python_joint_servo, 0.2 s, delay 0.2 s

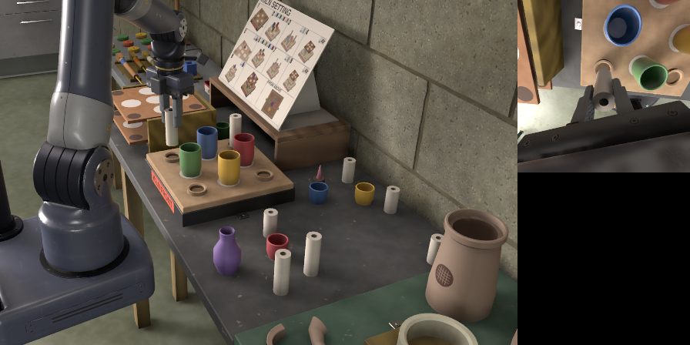R joints -40 25 94 0 61 23, 370 264 154, 0 -1 -100, 30 -95 1, 28. Torso joints 431. Base. Camera -187 -949 760, 48 72 -49, 84 -54 3
arm.servo_j([-0.705, 0.444, 1.638, -0.005, 1.066, 0.405])
arm.gripper.move(0.028)
torso.move(0.431)
base.move(0.000, 0.000, 0.000)

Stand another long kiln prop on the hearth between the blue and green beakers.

arm.servo_j([-0.705, 0.464, 1.656, -0.004, 1.025, 0.405])
arm.gripper.move(0.023)
